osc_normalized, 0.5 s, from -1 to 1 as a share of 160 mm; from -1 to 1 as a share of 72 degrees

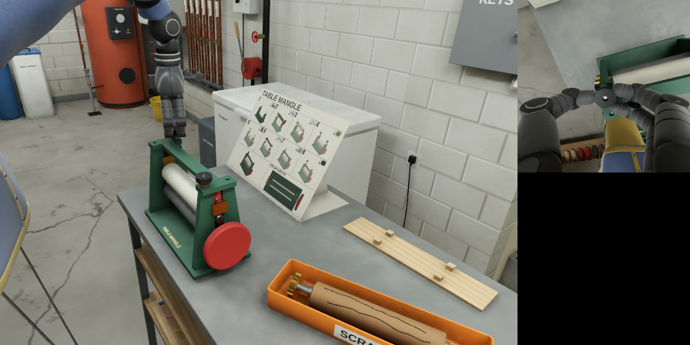R 528 193 231, -1 1 -100, -4 -100 -1, 22, tips 0 -23 158, 15 23 160, -15 21 160. Camera 447 -744 581, 29 84 -45, 95 -31 2

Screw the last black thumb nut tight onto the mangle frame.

[0.005, -0.024, 0.047, 0.000, 0.000, 0.000, 0.59, 0.000, -0.075, 0.018, 0.000, 0.088, 0.023, 0.000, 0.059, 0.012]
